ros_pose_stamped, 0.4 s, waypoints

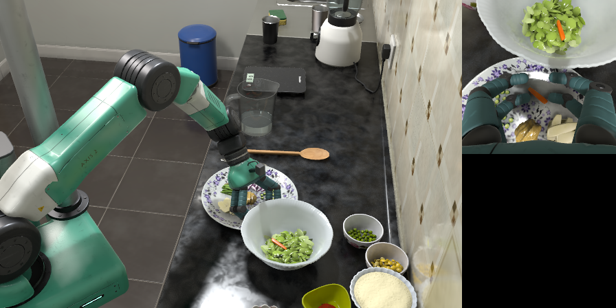R 80 572 16, 61 5 -79, 7 -100 -1, 29, tips 18 -22 131, 18 22 131, -18 22 130, -18 -22 130. Camera 766 1 925, -64 44 -62, 58 82 -1
pose: {position: {x: 0.0796, y: 0.5717, z: 0.0161}, orientation: {x: -0.945, y: -0.034, z: -0.325, w: 0.014}}
gripper: {position: 0.0287}
thumb: {thumb_x: 0.0184, thumb_y: -0.0224, thumb_z: 0.1308}
index: {index_x: 0.0184, index_y: 0.0223, index_z: 0.1308}
middle: {middle_x: -0.0184, middle_y: 0.0223, middle_z: 0.1302}
ring: {ring_x: -0.0184, ring_y: -0.0220, ring_z: 0.1305}

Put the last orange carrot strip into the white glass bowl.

pose: {position: {x: 0.0798, y: 0.5719, z: 0.0151}, orientation: {x: -0.945, y: -0.034, z: -0.325, w: 0.014}}
gripper: {position: 0.0165}
thumb: {thumb_x: 0.0184, thumb_y: -0.0154, thumb_z: 0.1308}
index: {index_x: 0.0184, index_y: 0.0173, index_z: 0.1308}
middle: {middle_x: -0.0184, middle_y: 0.0173, middle_z: 0.1302}
ring: {ring_x: -0.0184, ring_y: -0.0170, ring_z: 0.1305}
